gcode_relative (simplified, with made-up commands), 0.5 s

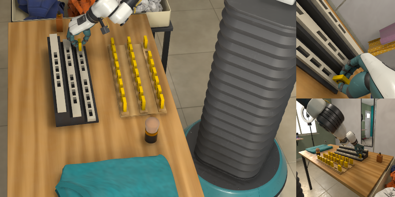R 278 -658 59, -19 -15 -97, 67 -74 -2, 14, tips 15 30 124, 24 60 125, 6 60 126, -10 43 56, -22 42 50. Base. Camera 1541 267 1322, -64 -30 -71, -48 87 6

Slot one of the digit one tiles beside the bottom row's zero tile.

G91 G1 X-0.3 Y0.4 Z27.2 A0.0 B0.0 C0.0 S20.9
M100 (thumb) -0.1 0.8 0.0
M100 (index) -0.1 2.9 0.0
M100 (middle) 0.0 2.3 -0.1
M100 (ring) 0.4 -2.9 7.6
M100 (little) -0.4 -0.7 5.4
